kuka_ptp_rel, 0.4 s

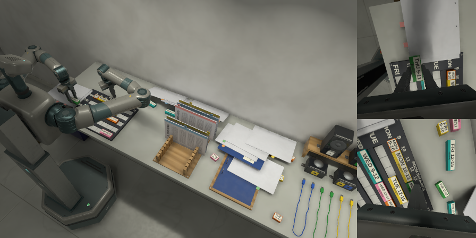R joints 81 33 -83 119 78 -95 24, 537 -116 102, 11 0 -99, 86 -50 10, 0. L joints 81 35 -88 143 -97 94 17, 371 132 87, 0 0 -100, 100 -1 0, 35. Torso joints 649. Base. Camera -362 -1117 1387, 56 29 -77, 48 -88 2

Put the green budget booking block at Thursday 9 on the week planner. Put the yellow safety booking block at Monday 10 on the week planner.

R: PTP_REL {A1 -1.48, A2 12.70, A3 3.47, A4 3.23, A5 -4.70, A6 2.68, A7 23.14}
L: PTP_REL {A1 -1.26, A2 -13.29, A3 -1.74, A4 -2.67, A5 -1.73, A6 1.35, A7 10.61}
L: GRIP(0.1)
SET_torso({t1 1.1})
